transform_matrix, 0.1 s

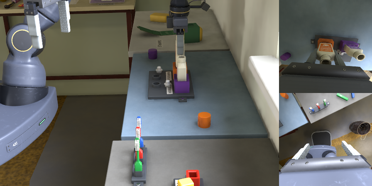R 376 -127 341, 0 0 -100, 0 -100 0, 110. L 499 474 117, -1 0 -100, 32 -95 0, 51. Camera 906 -938 625, -34 84 -42, 93 35 -4
right matrix: 1.000 0.000 -0.003 0.376 0.000 -1.000 -0.001 -0.127 -0.003 0.001 -1.000 0.341; gripper: 0.110
left matrix: 0.947 0.322 -0.006 0.499 0.322 -0.947 -0.001 0.474 -0.006 -0.001 -1.000 0.117; gripper: 0.051

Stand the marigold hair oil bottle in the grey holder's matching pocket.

left matrix: 0.947 0.322 -0.002 0.499 0.322 -0.947 -0.001 0.474 -0.002 0.000 -1.000 0.101; gripper: 0.047
